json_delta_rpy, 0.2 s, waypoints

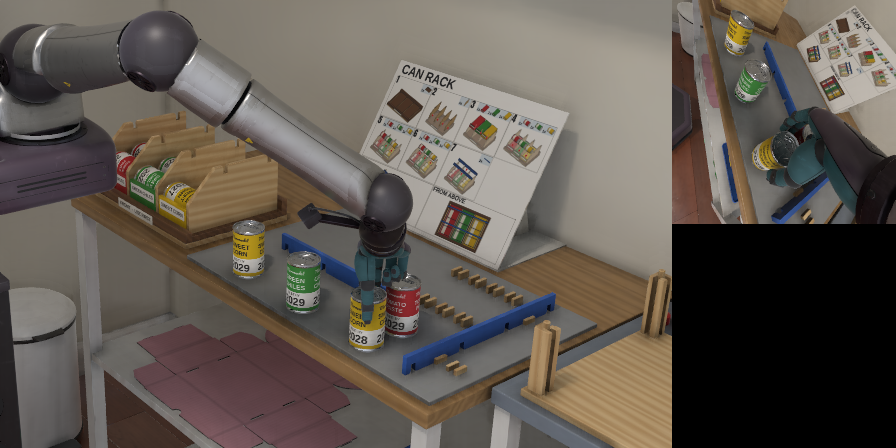R 373 -419 899, 0 0 -100, 68 73 0, 64, tips 15 7 125, 24 86 126, 6 86 126, -10 40 66, -21 39 59. Base. Camera -618 -1530 1662, 59 71 -39, 78 -63 4

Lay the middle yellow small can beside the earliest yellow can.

{"arm": {"position": {"x": -0.4, "y": 0.1, "z": -6.8}, "rotation": {"roll": -0.1, "pitch": -0.1, "yaw": 0.0}, "thumb": {"thumb_x": 0.0, "thumb_y": -0.1, "thumb_z": 0.0}, "index": {"index_x": 0.0, "index_y": 0.5, "index_z": -0.1}, "middle": {"middle_x": 0.0, "middle_y": -0.2, "middle_z": 0.0}, "ring": {"ring_x": -0.1, "ring_y": 0.2, "ring_z": -0.1}, "little": {"little_x": 0.3, "little_y": 0.0, "little_z": 0.0}}, "base": {"forward": -0.1, "left": 0.1, "turn_left": 0.0}}
